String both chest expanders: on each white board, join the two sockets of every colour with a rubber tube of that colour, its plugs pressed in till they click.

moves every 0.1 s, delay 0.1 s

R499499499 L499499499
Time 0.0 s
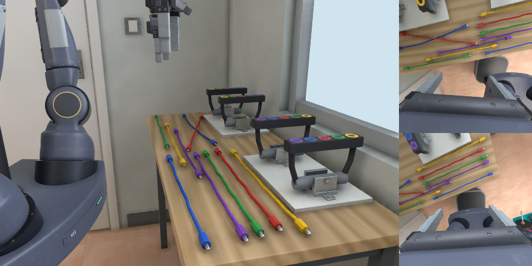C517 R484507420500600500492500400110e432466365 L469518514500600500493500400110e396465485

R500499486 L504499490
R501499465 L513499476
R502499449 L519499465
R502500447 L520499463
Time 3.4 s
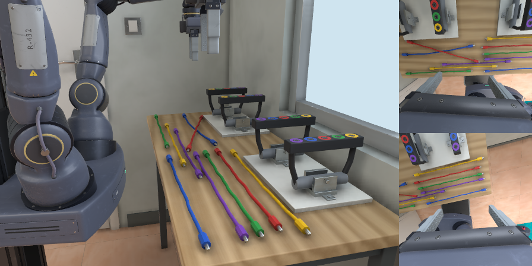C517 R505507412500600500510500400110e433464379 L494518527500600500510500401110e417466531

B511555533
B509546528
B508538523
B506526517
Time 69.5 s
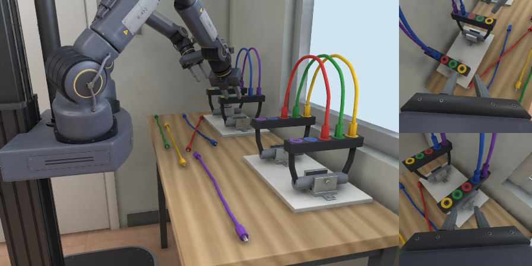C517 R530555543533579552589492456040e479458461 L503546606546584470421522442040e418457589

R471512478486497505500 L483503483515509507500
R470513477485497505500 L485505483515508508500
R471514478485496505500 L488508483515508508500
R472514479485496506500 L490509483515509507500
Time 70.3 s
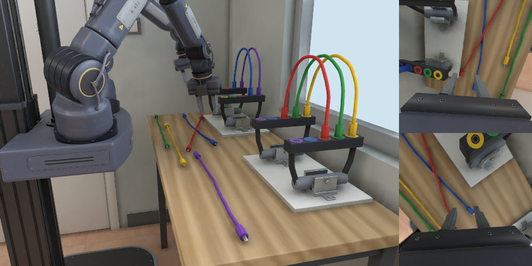C517 R506567525515598515595490470040e470454467 L492552593523597502406522475040e419447576

R477513482483496506500 L501518488515508507500
R480512483483496506500 L502519490514508507500
R482512484482496506500 L504521491514508507500
R484510486483496506500 L505523494514508506500
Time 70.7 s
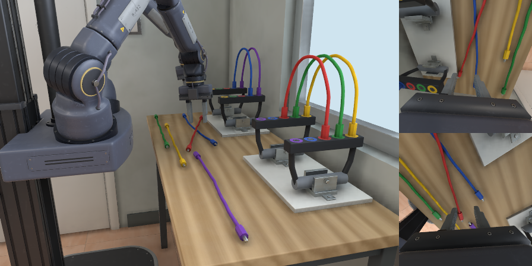C517 R497573517505599490597492478040e469458474 L493561587514597521402516491040e429448572

R486510488483496506500 L507525495514508506500
R489509489483496506500 L508526497514508506500
R492508491483496506500 L509527500513507506500
R495506493486497505500 L509527501512507506500
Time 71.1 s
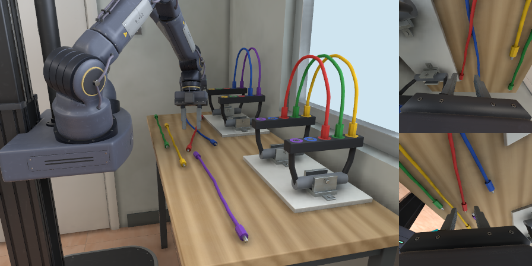C517 R491577512498594466599497485040e470465483 L496571586509592539400507505040e446454568

R498503496492498503500 L506519501508505504500
hold
R499499499 L499499499501500500500
hold
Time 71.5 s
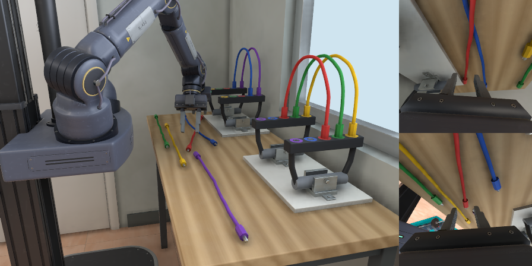C517 R490579510495588453599500489040e470471488 L499580586506587549401500513040e457460563

R499500499500500500487
R498510490499499500500
R497521479497499500500
R497526477497499500500
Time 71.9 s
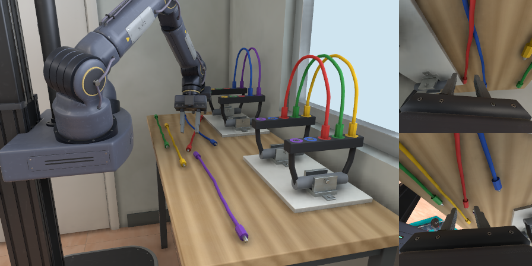C517 R490581509495588453599500489040e471471488 L499579586506587549401500513040e457460563

R498524485
R499517492
R499510496
R500504499
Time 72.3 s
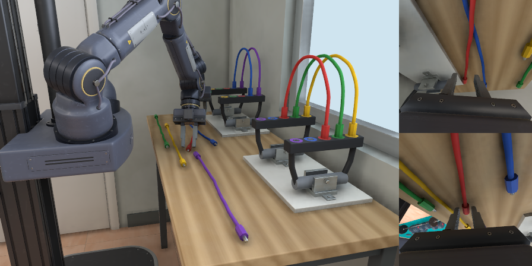C517 R489590503495587450600500490027e473476491 L499579586506587549401500513040e457460563

hold
hold
R499499499500500500473
hold
hold
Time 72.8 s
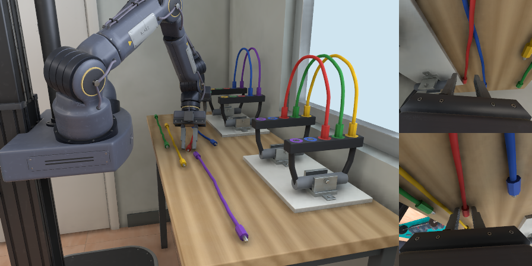C517 R489592502495587450600500490027e473476491 L499579586506587549401500513040e457460563

hold
hold
hold
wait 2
R499493495
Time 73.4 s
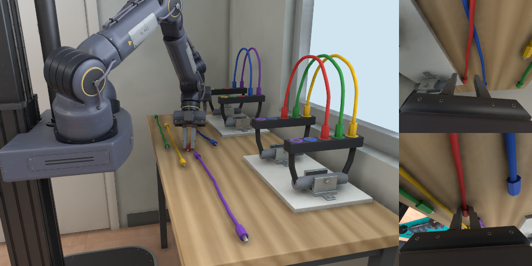C517 R489592502495587450600500490015e473476491 L499579586506587549401500513040e457460563

R498487490
R498487481 L499499499
R497491473
R496495469
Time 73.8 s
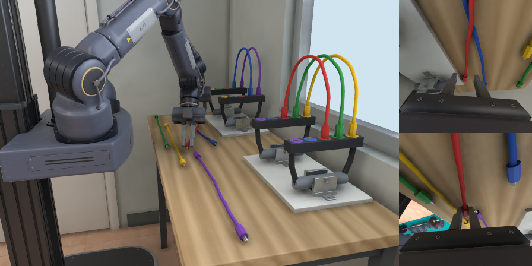C517 R489588499495587450600500490015e472472488 L499579586506587549401500513040e457460563

R496499472
R497502480
R498502487
R499500494
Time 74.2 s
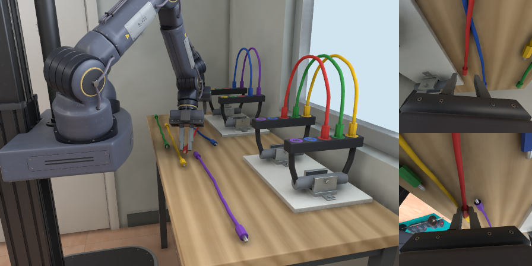C517 R487588487495587450600500490015e473468483 L499579586506587549401500513040e457460563

hold
hold
L502511510501499500487
L504522520
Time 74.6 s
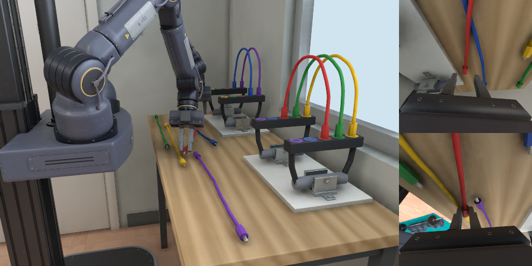C517 R487588486495587450600500490015e473467483 L499580587506587549401500512040e457460563

L503526519
L500522512
L500515504
L500508501
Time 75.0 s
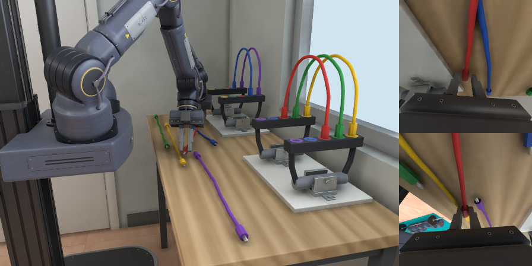C517 R487588486495587450600500490015e473467483 L500590594506587550401500512027e463468566

hold
hold
hold
L499500499500500500473
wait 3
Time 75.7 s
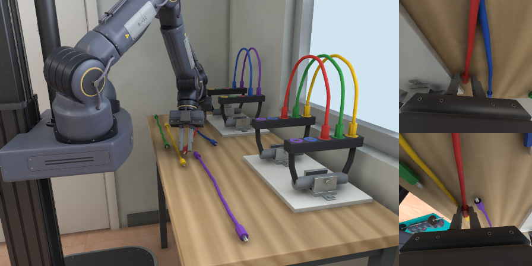C517 R487588486495587450600500490015e473467483 L500592594506587550401500512027e465469566

hold
hold
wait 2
R500492499 L500492499
R499483500501500499500 L499483500499499499500
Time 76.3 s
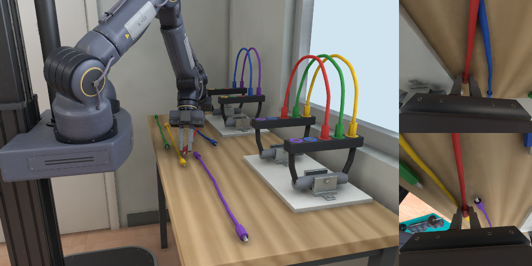C517 R487588486495587450600500490015e473467483 L500592594506587550401500512015e465469566

R498471505507501498500 L493469504494496496500
R497464511513503496500 L487461509488493494500
R499462515516504495500 L486460511484491493500
R502464518516504495500 L489462512484490493500
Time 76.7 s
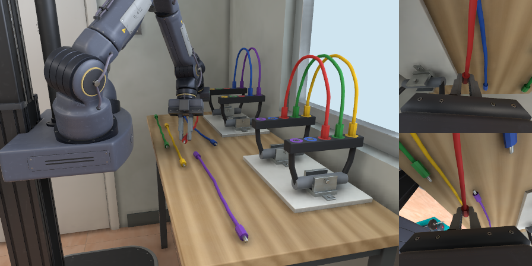C517 R487577489497591459599498488015e469458474 L497580596507590542400506506015e452460570

R505467520516504495500 L492465511484490492500
R507469522516504494500 L494466511484491492500
R510471523516504494500 L496468511484491492500
R511474524516504495500 L499471510484491492500
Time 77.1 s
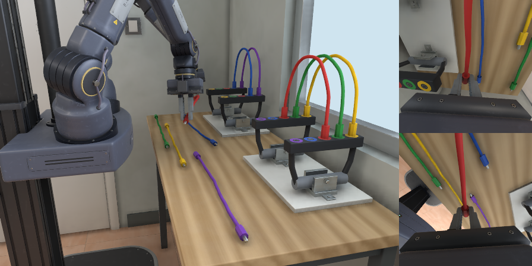C517 R488564496502598478598494482015e463447461 L494567601512596524402515491015e431453578

R514477525517504495500 L502475508484491492500
R516478527517504494500 L504476508484491492500
R517480528516504494500 L506478507484491492500
R518482528516504495500 L508480507484491492500
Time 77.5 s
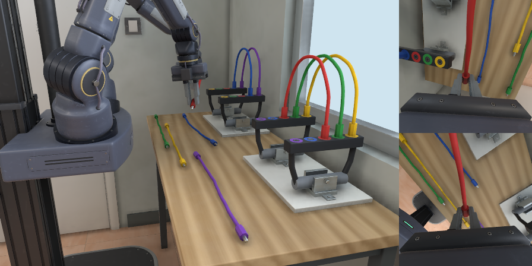C517 R495552509511599505596491473015e460444453 L494554606523597501407522471015e421452582

R521485529517504495500 L510483507484491492500
R522487529517504494500 L512485505484491493500
R524488530517504494500 L515486504484490493500
R525489531517504494500 L517487504484490492500
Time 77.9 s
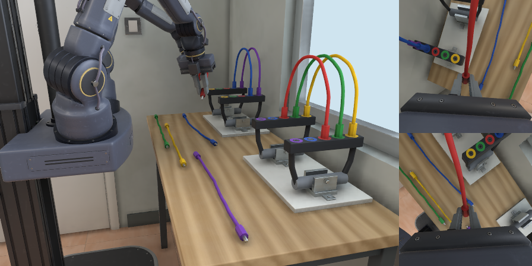C517 R504546521520594527593490465015e461444451 L499547609535592482414523454015e418455587

R526491531516504495500 L518490502484491492500
R527493531516504495500 L520492501485491492500
R528495530516504494500 L523493499485491492500
R529496530516504494500 L525494498484491492500
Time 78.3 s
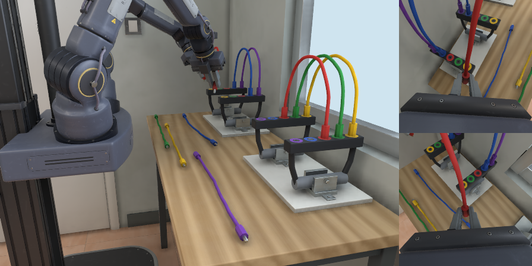C517 R515542535529584547590492458015e466447453 L507543611548581467425519437015e419460593

R530497529516504494500 L526496497484491492500
R530498528516504494500 L527497496485491493500
R528499525515503495500 L526498495487491493500
R526500523514503495500 L526499493487492493500
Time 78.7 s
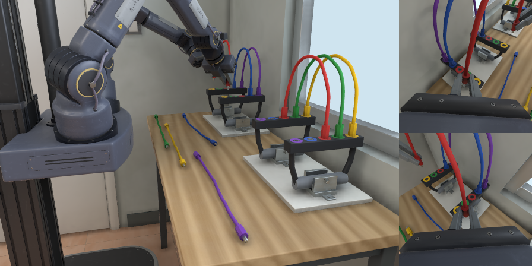C517 R529541548539568562587495451015e473453459 L518541610561567457436511424015e421468599

R528501522514503495500 L527500492487492493500
R525501520512503496500 L525501492489493494500
R515500512508502497500 L516500494493496496500
R504499503
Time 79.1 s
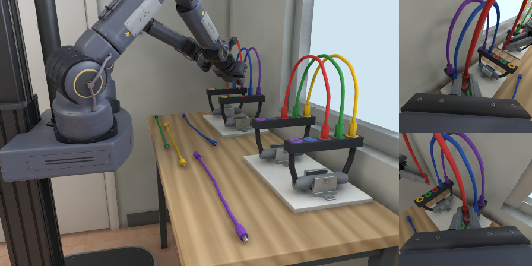C517 R541542558546552572584500447015e481462464 L530542607572552454445501416015e424476603

hold
hold
hold
R499507498499500501500 L499508499502500503500
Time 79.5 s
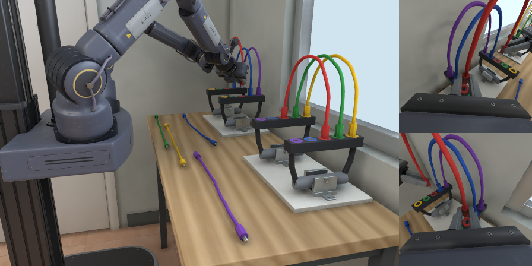C517 R542542559547549573584500446015e482463464 L531542607573550454446500416015e425477604

R499515498 L499517498503500505500
R499516498499500500500 L499518498502500504500
R499513499 L499513499
R498511499 L499511499501500501500
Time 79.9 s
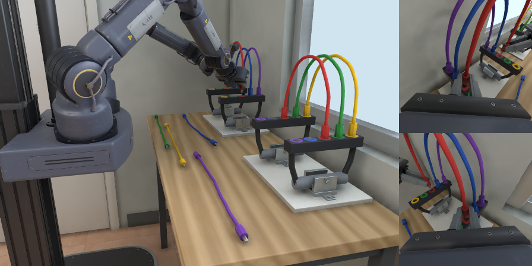C517 R542547559547551572584500446015e483465466 L531547607570555455446499416015e427478604

R499513499500500501500 L499512499
R499517498499500502500 L499517498501500501500
R498523498498500503500 L498523499501500502500
R498527498497500503500 L498525499501500503500
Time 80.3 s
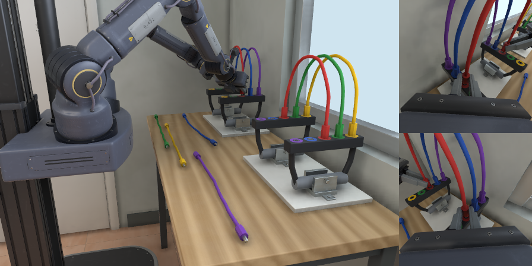C517 R542551559547550573584500446015e485468467 L531552607570555456446500416015e428481605

R498529498495499504500 L498527499501500504500
R498528498 L498526499501500505500
R498524498 L499525499
R499516498496500504500 L499516499501501505500
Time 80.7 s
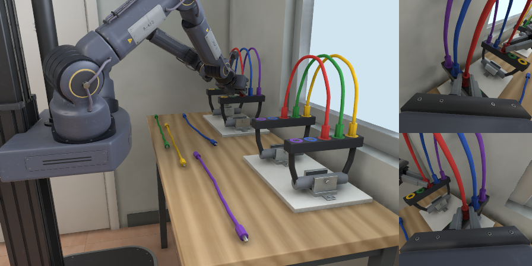C517 R542553559547549573584500446015e487470468 L531553607572554456447501415015e428483606

R499507499497500502500 L499507499501501504500
R499501499 L499502499501500503500
R499497499498500501500 L499498498501500502500
R499496498 L499497498
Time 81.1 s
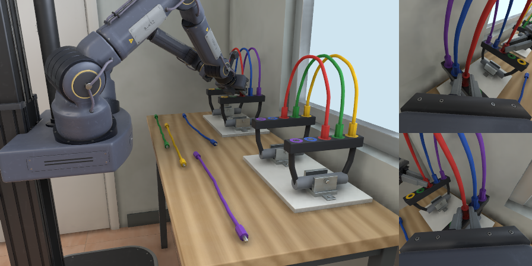C517 R542553559547550573584500446015e485469468 L531553607571554455446500416015e428482606

hold
hold
R498498498
hold
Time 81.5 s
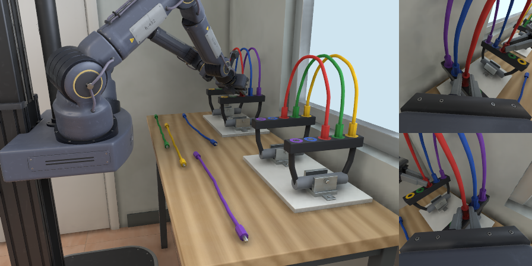C517 R542553559547551572584500446015e485468468 L531553607570555455446500416015e428481605

hold
hold
R498498498501500500512 L499497499500500500512
hold
hold
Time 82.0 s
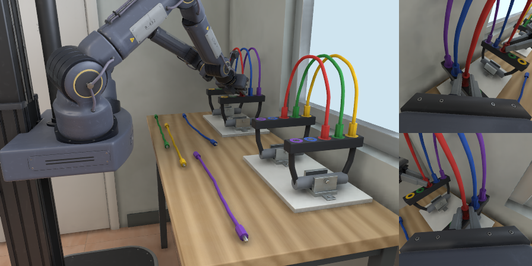C517 R542553559547550573584500446015e485468468 L531553607570556455446500416015e428481605

hold
hold
R499501499
R498499497499500500500 L497499501
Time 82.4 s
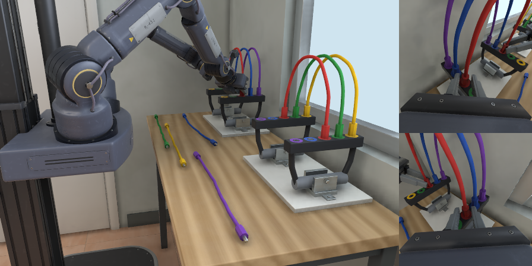C517 R541552559547550573584500446027e485468468 L531552607570555455446500416027e428480605

R495493491 L491494504
R491490486497499500513 L484490506501500501513
R488494486491496502500 L480492505505502503500
R486499487485494503500 L477496503508504505500
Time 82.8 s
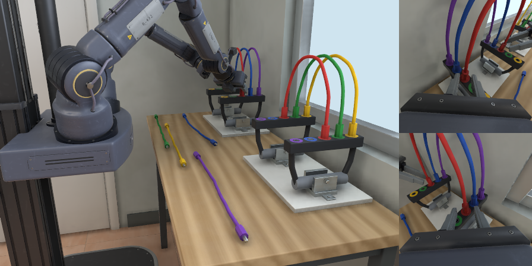C517 R539550555546553571585498447040e483465466 L527550609569557456446500416027e425478604

R483502487482493503500 L473499502509505507500
R477504486482493503500 L469501501510505507500
R473506485482493503500 L466503499511505507500
R470508483482493503500 L463505499511506508500
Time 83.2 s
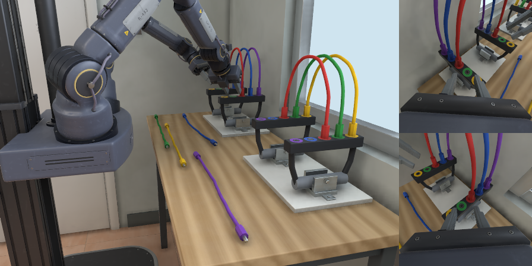C517 R531551550536572559590490457040e479459463 L515550610561569460440506420040e421471600

R467510482482493503500 L461507498511506509500
R463511481482493504500 L459509497512506509500
R462511481483494503500 L458511497512506509500
R461513481483494503500 L457512497513506509500
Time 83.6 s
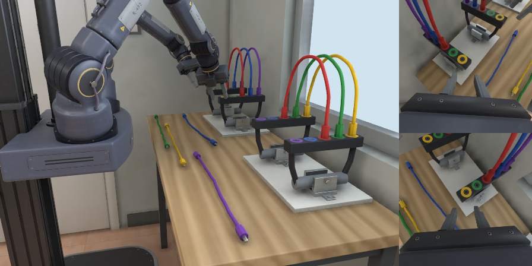C517 R517556543527587542594485470040e472455465 L499554610548582469433512427040e416462594

R460514481482493503500 L456513497513507509500
R460514481482493504500 L457514496513507510500
R459515481482493503500 L457516496514507511500
R461515481483493503500 L460515496515507511500
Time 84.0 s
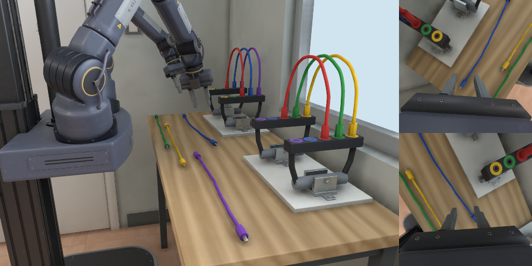C517 R500562535519596520597484484040e465453470 L480560609533592482424515437040e412455587

R463515482483494503500 L461515497515507510500
R465514483484494503500 L464515497514507510500
R466514484484494503500 L466515497514507511500
R470513485484494503500 L470514498515507511500
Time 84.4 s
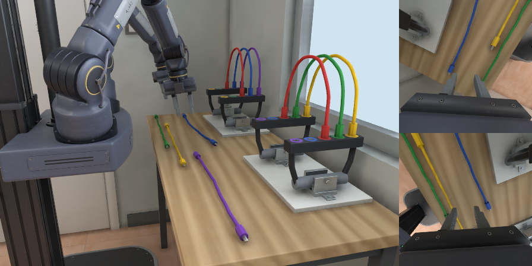C517 R484568528514599497599485497040e460454477 L464567608518598499416515449040e411450581

R473513487484494503500 L472514499515507511500
R477512488485494503500 L476513499515507511500
R480511489486494503500 L480513500515507511500
R483510490486495503500 L483512500515507511500
